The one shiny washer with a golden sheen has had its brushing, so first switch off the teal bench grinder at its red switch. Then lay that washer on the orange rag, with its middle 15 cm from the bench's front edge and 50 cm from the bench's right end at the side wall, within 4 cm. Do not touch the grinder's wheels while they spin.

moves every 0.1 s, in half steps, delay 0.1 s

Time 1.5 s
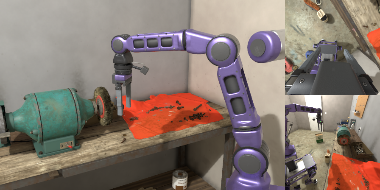C517 R487597511499600500528500596080e567535477

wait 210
R492506503502504502497
R481516510503508506489
R465530521506512509500
R451542529510518512489
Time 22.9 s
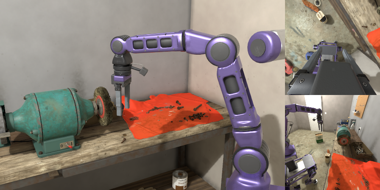C517 R485599512497600501531500595069e566535477

R439552534513522514500
R434558539515526516489
R430560541515528518500
R430558539516526519489
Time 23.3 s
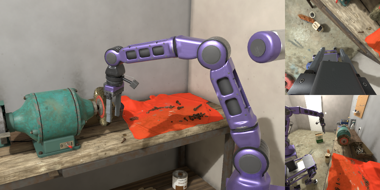C517 R472609519489599511546496589047e559538479

R430556541516526519500
R432558541513528518489
R432558541513528518500
R432558541516526519489
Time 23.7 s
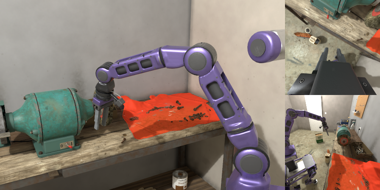C517 R457622528480595524564494577026e549543480

R432556541516526519500
R432556541515526518493
R437558542515524516500
R442560541513522516495
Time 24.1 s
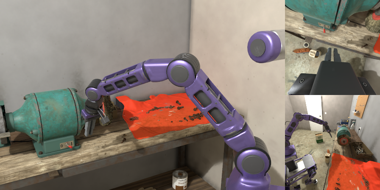C517 R443635537474589539579496561005e535552479

R451560542510516512500
R459558540508512509500
R466556537505508505500
R474552533503504504500
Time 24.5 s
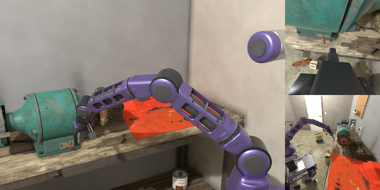C517 R431648546473583549587499550000e523566479

R482542526
R491528518
R496512509
hold
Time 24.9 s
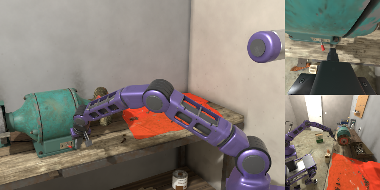C517 R427657552473582550588500548000e518574482

hold
hold
hold
hold
